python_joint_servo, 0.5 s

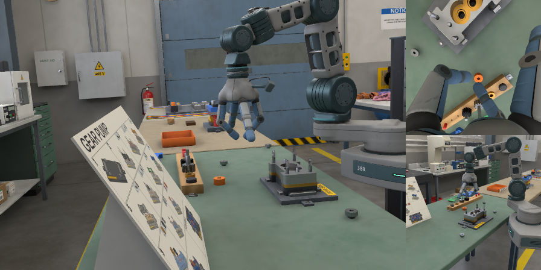R joints 69 -58 3 111 1 65 17, 441 -216 993, 0 -1 -100, 88 -47 0, 10, tips 0 -17 154, 123 0 139, 0 12 152, -123 0 139. Torso joints 571. Base. Camera 1162 625 1177, -57 -81 -16, -81 58 -6
arm.servo_j([1.198, -1.020, 0.058, 1.944, 0.018, 1.139, 0.300])
arm.gripper.move(0.010)
arm.move_thumb(0.000, -0.017, 0.154)
arm.move_index(0.123, 0.000, 0.139)
arm.move_middle(0.000, 0.012, 0.152)
arm.move_ring(-0.123, 0.000, 0.139)
torso.move(0.571)
base.move(0.000, 0.000, 0.000)

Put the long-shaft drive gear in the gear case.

arm.servo_j([1.227, -0.815, 0.360, 1.573, 0.021, 1.205, 0.027])
arm.gripper.move(0.022)
arm.move_thumb(0.000, -0.022, 0.158)
arm.move_index(0.123, 0.000, 0.138)
arm.move_middle(0.000, 0.022, 0.158)
arm.move_ring(-0.123, 0.000, 0.138)
